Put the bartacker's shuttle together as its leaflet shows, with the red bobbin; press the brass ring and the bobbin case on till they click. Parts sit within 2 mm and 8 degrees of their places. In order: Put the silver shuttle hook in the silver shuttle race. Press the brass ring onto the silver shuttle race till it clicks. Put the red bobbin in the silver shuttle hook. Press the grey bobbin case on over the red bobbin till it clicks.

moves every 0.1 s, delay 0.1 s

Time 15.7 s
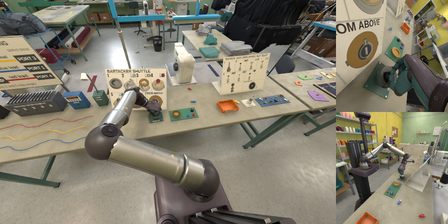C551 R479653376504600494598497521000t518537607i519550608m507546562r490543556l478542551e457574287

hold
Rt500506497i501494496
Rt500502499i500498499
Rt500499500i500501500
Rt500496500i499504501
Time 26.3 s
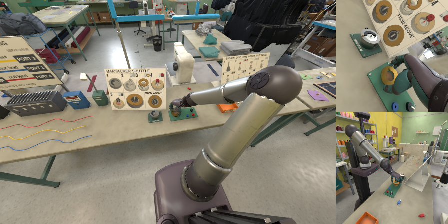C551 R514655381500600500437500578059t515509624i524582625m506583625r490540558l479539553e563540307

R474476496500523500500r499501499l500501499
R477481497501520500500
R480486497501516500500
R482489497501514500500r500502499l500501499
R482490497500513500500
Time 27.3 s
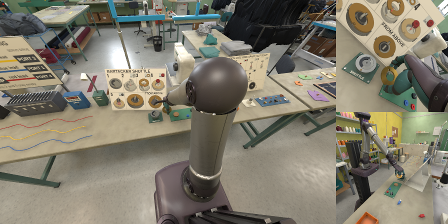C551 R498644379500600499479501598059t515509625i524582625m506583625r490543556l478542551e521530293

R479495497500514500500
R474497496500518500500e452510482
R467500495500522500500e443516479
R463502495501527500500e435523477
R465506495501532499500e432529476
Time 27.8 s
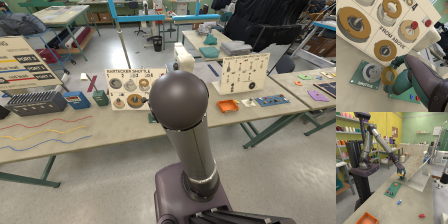C551 R489642375500600499501501600059t515509625i524582625m506583625r490543556l478542551e504531284

R471507496501533499500e437532479
R481510497501530500500
R489509498501523500500
R495507498
hold
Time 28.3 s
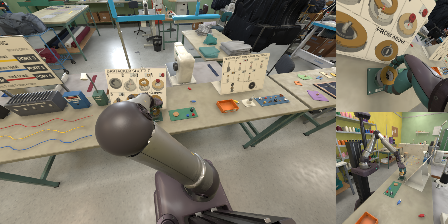C551 R479645374500600500540500592059t515509625i525582625m506583625r490543556l478542551e482541277

hold
hold
Rt504534493i497482498
hold
hold
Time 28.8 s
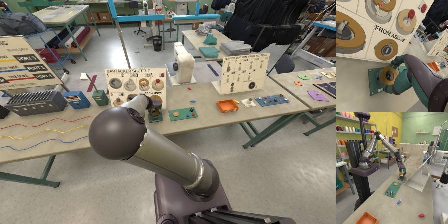C551 R478646374500600500545500589059t516509624i524582626m506583625r490543556l478542551e479543276

hold
R502499500
hold
Rt501534493m500483496
R502499499
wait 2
Rt500534493
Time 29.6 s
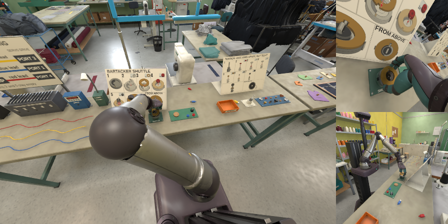C551 R478646374500600500545500590059t517509624i523583626m506583625r490543556l478542551e479543276

R502502499500499500500
R502504499500498499500
R502505499
R502505500
R502504500
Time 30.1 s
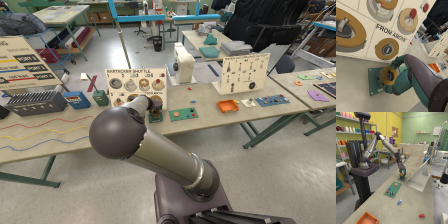C551 R478647374501600500543500590059t515509624i523582626m506583625r490543556l478542551e479544277

R502503499
R502502499
hold
hold
hold
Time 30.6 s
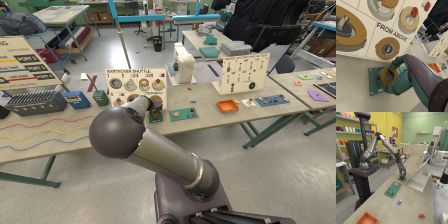C551 R478648374501600500543500590059t516509624i523582626m506582625r490543556l478542551e478544277

R501503499
R501505499
R501506499
R502505499
R502505499
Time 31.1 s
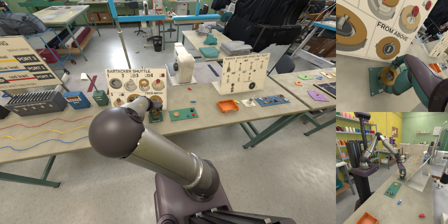C551 R478649374501600500543500590059t516509624i523582626m506582625r490543556l478542551e478545278

R502505499t500534493
R502505499
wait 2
R502502499
R502499499
R502498499
R502497499
hold
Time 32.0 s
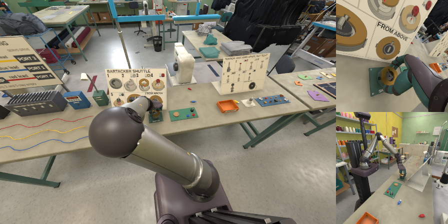C551 R478651377501600500543500590059t516509624i523582626m506582625r490543556l478542551e477547281

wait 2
Rt499518498i500491499m500492498
Rt500499500i500499500m500499500
Rt500498500i500502500m500502500
Rt500496500i499504500m500504500
Rt499491500i499511500m500510500r500499502l500499501
Rt499491500i500511500r500497503l501497503
Rt499496500i500506500r500499505l500499504
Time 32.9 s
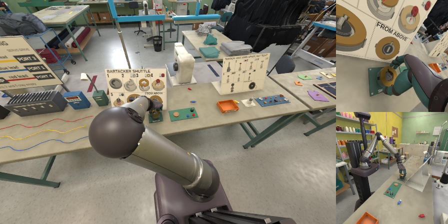C551 R479649374501600500543500590070t516503624i523588626m506587625r490543556l478542551e478545277

Rt500501500r500499503l500499503
R501497499r500500502l500501504
R501491499t500502500r500500502l501499504
R501486499r500500502l501499504
R501484499500500501500r500500502
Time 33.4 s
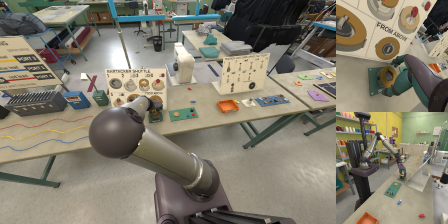C551 R478648374501600500543500590079t515499624i523594626m506593625r490541561l478540557e478544277

R502487499500500502500r500500502
Rr500500502
Rr500500502
hold
hold
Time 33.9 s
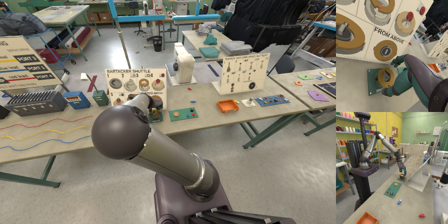C551 R478644374500600500543500590078t515500624i523594626m506593625r490541565l479539559e481542276

hold
Rt499499500i499501500m500495499
Rt500495500i497506500m499474491
Rt500491500i494509499m499459473r500499501
Rt500490499i493509498m500460460
Rt500493498m500477461
Rt500497499m501492480
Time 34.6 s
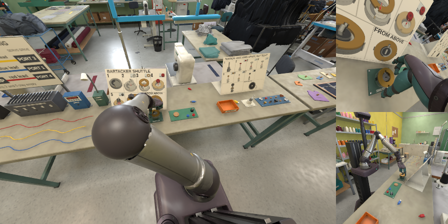C551 R479644374500600500543500590071t515491624i518603625m505552599r490540566l479539559e481542276

Rm501498493
Rt500499500m500500496
R502498500t500510501i500495501
R510493500500501500500t500516500i500489501m500500497
R523488500500502500500t500515499i500486500
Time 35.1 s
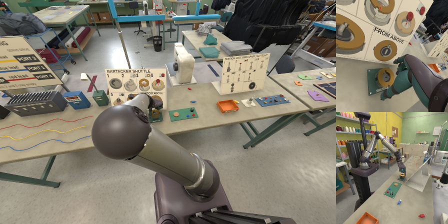C551 R479644374500600500543500590064t515494624i515602625m506544575r490540566l479539559e482541276

R543487500500504500500t500511494i500487494
R561489501500506500500t501511487i500487485
R576494501500506500500t501510485i501488484
R584499501500506500500t501511488i501490489
R588505501500507500500t501511494i501490496
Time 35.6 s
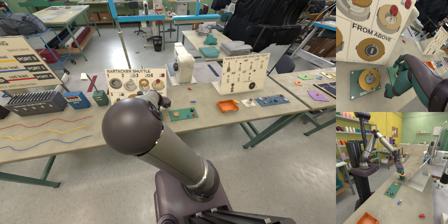C551 R495640375500600500548500588034t516513612i516580612m506544575r490540566l479539559e488537277

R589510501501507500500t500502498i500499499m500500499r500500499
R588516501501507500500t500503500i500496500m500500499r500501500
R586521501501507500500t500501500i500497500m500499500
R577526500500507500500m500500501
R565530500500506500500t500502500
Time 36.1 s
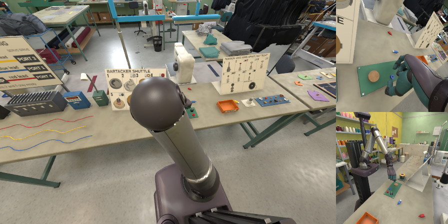C551 R528645376499600500555500583021t516522607i517571608m506544574r490540566l479539559e498534288

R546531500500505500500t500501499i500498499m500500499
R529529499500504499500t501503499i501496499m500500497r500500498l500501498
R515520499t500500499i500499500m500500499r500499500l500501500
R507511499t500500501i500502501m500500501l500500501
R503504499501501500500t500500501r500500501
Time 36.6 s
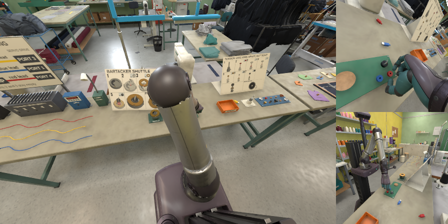C551 R546656376500600500561500580016t517525606i517567607m506543572r490540565l479540558e502537303

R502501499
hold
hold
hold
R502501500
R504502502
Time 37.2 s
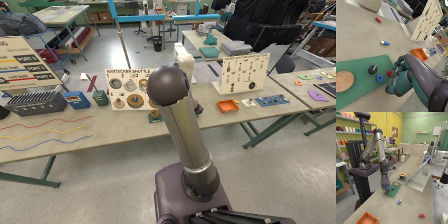C551 R546657376500600500561500579017t517525607i517570608m506543574r490540566l478539560e502538304

R506503503
R506504503
R507504502
R506504502
R505504502
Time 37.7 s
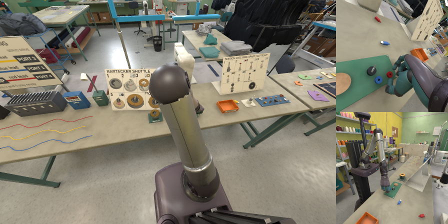C551 R548658377500600500561500579017t517525607i517570608m506543574r490540566l478539560e503539306

R504505502
R502507501
R501507500
R501508499
R501507499
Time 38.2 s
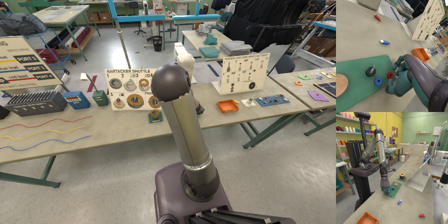C551 R549661378500600500561500579017t517525607i517570608m506543574r490540566l478539560e503540309

R501506499
hold
hold
hold
hold
